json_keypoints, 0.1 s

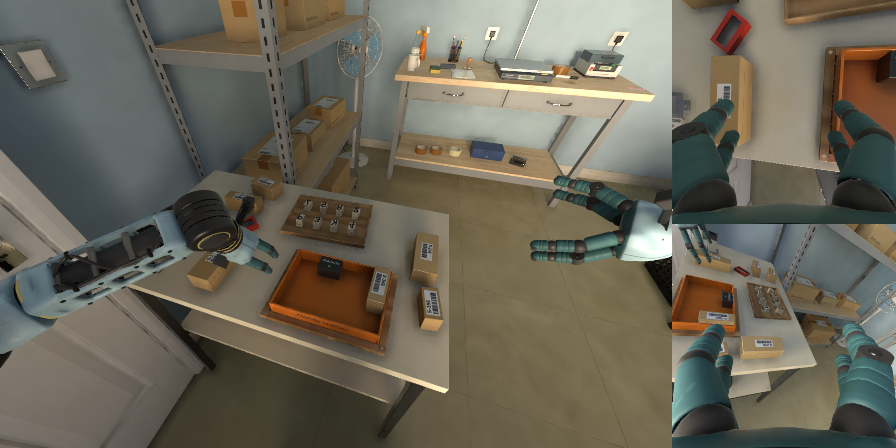R 444 -385 1092, 68 66 -33, 73 -55 41, 112, tips 19 -66 131, 19 66 131, -19 66 131, -19 -66 131. L 521 175 940, 47 3 -88, -30 -93 -19, 98, tips 18 57 132, 19 -57 131, -19 -58 131, -19 57 131. Base. Camera 136 -5 1386, 73 -3 -68, -5 -100 0
{"right": {"points": [362.5, -463.4, 1131.9, 395.7, -348.7, 1065.0, 491.9, -420.8, 1118.8], "thumb": [18.6, -65.9, 131.1], "index": [18.6, 65.8, 131.2], "middle": [-18.6, 65.8, 131.2], "ring": [-18.6, -65.8, 131.2]}, "left": {"points": [464.8, 171.4, 1046.3, 503.5, 119.8, 929.1, 539.1, 230.2, 951.9], "thumb": [18.4, 57.1, 131.5], "index": [18.6, -57.3, 131.3], "middle": [-18.6, -57.7, 131.0], "ring": [-18.6, 57.5, 131.4]}, "base": [0.0, 0.0, 0.000]}

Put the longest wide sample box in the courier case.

{"right": {"points": [362.3, -463.0, 1132.2, 395.6, -348.3, 1065.2, 491.8, -420.5, 1119.0], "thumb": [18.6, -65.8, 131.2], "index": [18.6, 65.7, 131.2], "middle": [-18.6, 65.7, 131.2], "ring": [-18.6, -65.7, 131.2]}, "left": {"points": [480.8, 246.7, 1040.4, 522.6, 197.0, 923.4, 557.5, 307.1, 949.0], "thumb": [18.4, 56.7, 131.2], "index": [18.6, -57.2, 131.4], "middle": [-18.6, -57.6, 130.7], "ring": [-18.6, 57.8, 131.3]}}
